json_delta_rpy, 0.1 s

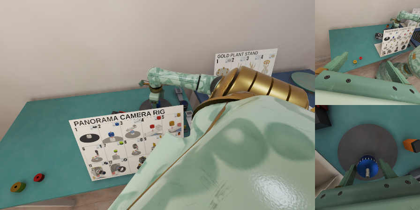R 371 -440 70, 0 0 -100, 41 -91 0, 66. L 490 311 424, 23 -72 -65, -96 -29 -2, 110. Base. Head -54 50. Camera 90 -62 634, 37 -52 -77, -81 -58 0

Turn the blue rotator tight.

{"right": {"grip": 0.44}}
